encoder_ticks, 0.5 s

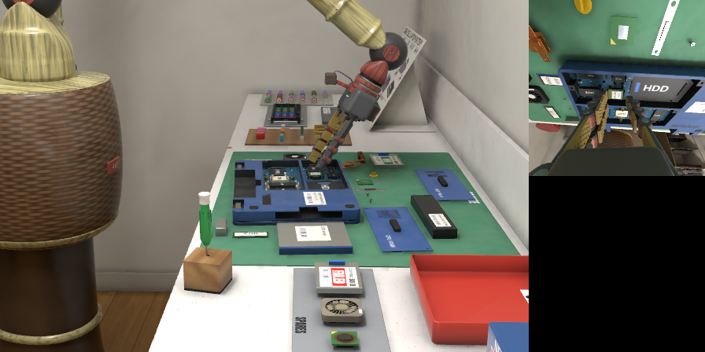R joints -13 62 16 53 -1 79 -7, 646 141 57, -49 -14 -86, 35 -94 -5, 33. Torso joints 299. Base. Camera 939 -1521 511, -24 93 -28, 97 25 -1
1896,2752,2230,2650,2034,2950,1966,33,299,0,0,2048

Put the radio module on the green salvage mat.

1896,2766,2232,2644,2034,2937,1966,33,300,0,0,2048
